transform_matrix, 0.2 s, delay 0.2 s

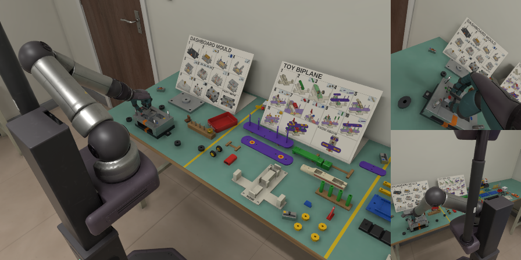R 435 385 106, 13 5 -99, 99 0 13, 18, tips 15 30 124, 23 64 126, 6 63 125, -10 42 56, -22 42 51. Base. Camera -234 -682 941, 53 57 -63, 69 -72 -8
matrix: -0.002 0.992 0.129 0.435 0.999 -0.004 0.053 0.385 0.053 0.129 -0.990 0.106; gripper: 0.018; thumb: 0.015 0.030 0.124; index: 0.023 0.064 0.126; middle: 0.006 0.063 0.125; ring: -0.010 0.042 0.056; little: -0.022 0.042 0.051
base: 0.000 0.000 0.000

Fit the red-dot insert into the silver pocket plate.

matrix: -0.004 0.991 0.131 0.435 0.998 -0.003 0.057 0.386 0.057 0.131 -0.990 0.090; gripper: 0.003; thumb: 0.017 0.056 0.114; index: 0.021 0.049 0.121; middle: 0.005 0.051 0.120; ring: -0.010 0.043 0.056; little: -0.021 0.041 0.052
